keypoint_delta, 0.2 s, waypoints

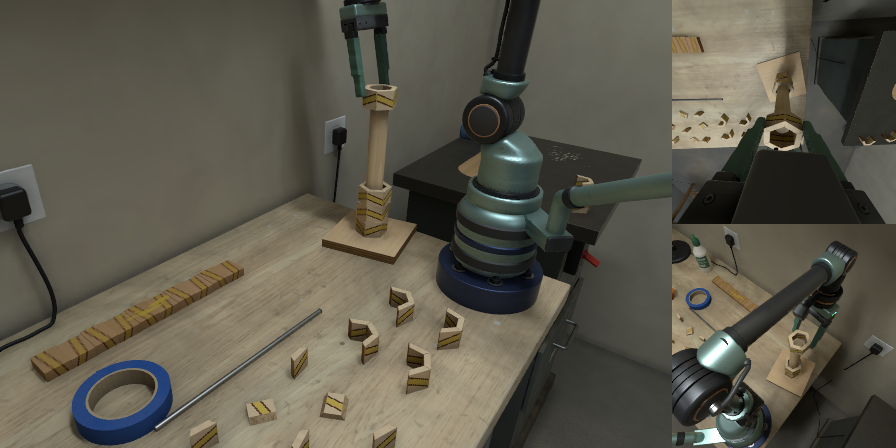R 72 190 899, 18 97 -14, 71 -2 71, 55. Camera 494, 1 46 89, 100 -3 0

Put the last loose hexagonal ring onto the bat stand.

R500522500506500506494500494
